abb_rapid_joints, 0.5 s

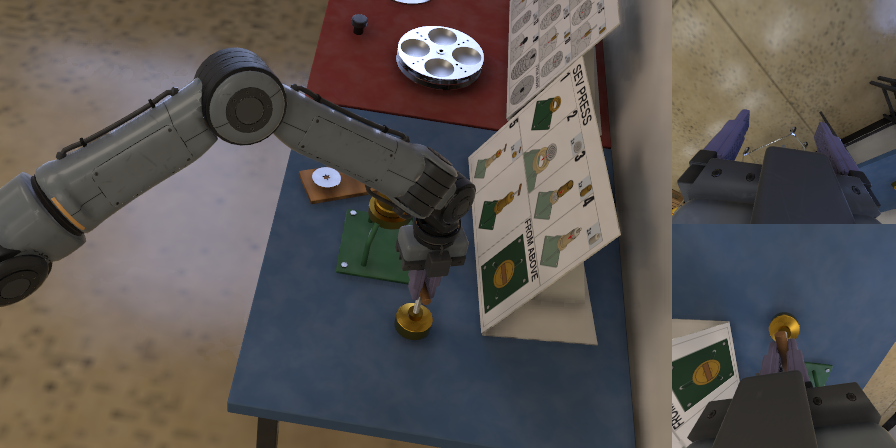R joints 8 120 -121 71 28 47 -62, -107 -823 104, -1 0 -100, 40 92 0, 13. L joints 146 8 -113 103 -61 50 -172, 392 -7 324, 0 0 -100, 0 -100 0, 94. Torso joints 380. Base. Camera -777 -73 1277, 53 -44 -73, -57 -82 9
T_ROB_R: MoveAbsJ [8.0,120.0,-121.2,71.3,27.8,46.8,-61.5], vmax, fine, tool0;
T_ROB_R: g_MoveTo 13.2;
T_ROB_L: MoveAbsJ [145.8,7.6,-113.2,103.5,-61.2,50.3,-172.5], vmax, fine, tool0;
T_ROB_L: g_MoveTo 94.0;
Set_torso [379.8];
Set_base [0.0,0.0,0.0];

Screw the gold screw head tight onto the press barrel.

T_ROB_R: MoveAbsJ [2.0,124.4,-121.6,68.8,40.8,51.8,-81.9], vmax, fine, tool0;
T_ROB_R: g_MoveTo 0.0;
T_ROB_L: MoveAbsJ [145.7,7.6,-113.1,103.5,-61.2,50.2,-172.4], vmax, fine, tool0;
Set_base [-0.1,-0.1,0.0];
